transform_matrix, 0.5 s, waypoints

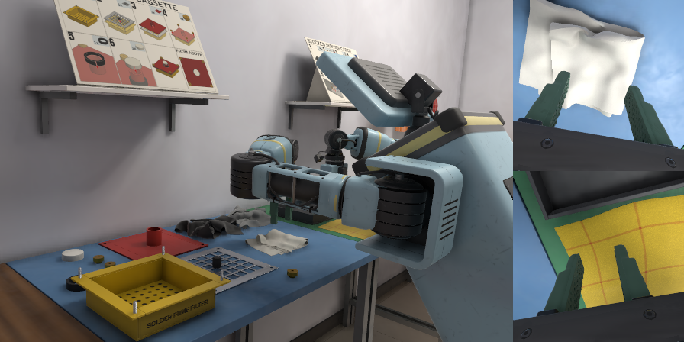R 543 -285 103, -1 -1 -100, 0 -100 1, 34. L 537 12 79, 0 0 -100, 1 -100 0, 59. Base. Camera -237 998 410, 66 -74 -15, -74 -67 4
right matrix: 1.000 0.002 -0.007 0.543 0.002 -1.000 -0.009 -0.285 -0.007 0.009 -1.000 0.103; gripper: 0.034
left matrix: 1.000 0.006 -0.004 0.537 0.006 -1.000 0.003 0.012 -0.004 -0.003 -1.000 0.079; gripper: 0.059
base: 0.000 0.000 0.000

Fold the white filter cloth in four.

left matrix: 1.000 0.010 -0.005 0.540 0.010 -1.000 -0.002 0.036 -0.005 0.002 -1.000 0.058; gripper: 0.037
